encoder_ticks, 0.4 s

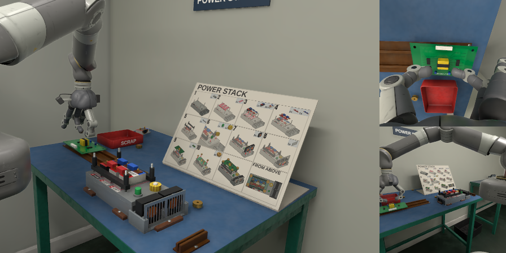R joints -10 62 41 69 -61 75 -42, 640 363 60, -1 -1 -100, 27 96 -1, 41, tips 0 -35 158, 30 123 158, 0 29 159, -30 121 161. Torso joints 748. Base. Camera -133 -564 391, 84 49 -24, 52 -85 6
1933,2752,2511,2834,1356,2900,1572,41,0,-35,158,30,123,158,0,29,159,-30,121,161,748,0,0,2048

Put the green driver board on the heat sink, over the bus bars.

1931,2758,2510,2834,1355,2885,1580,42,0,-34,158,30,125,156,0,31,160,-30,126,157,748,0,0,2048
